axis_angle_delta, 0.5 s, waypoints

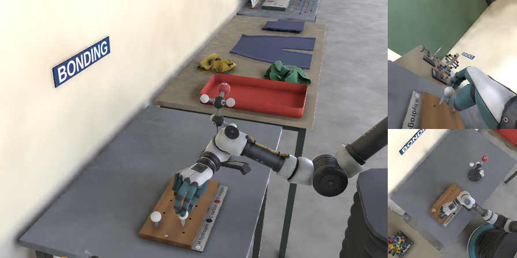R 614 38 87, 27 58 -77, 24 73 64, 22, tips 15 28 124, 23 65 126, 6 64 125, -9 41 57, -21 40 52. Base. Camera 431 910 823, 16 -86 -48, -98 -19 2

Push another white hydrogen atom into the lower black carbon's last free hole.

position: 2.2 -3.2 0.1; rotation: -0.94 0.25 -0.23 20.7; gripper: 0.7; thumb: 0.1 1.3 -0.4; index: -0.1 -0.8 -0.3; middle: 0.0 -0.5 -0.2; ring: -0.1 0.3 -0.2; little: 0.0 0.2 -0.1
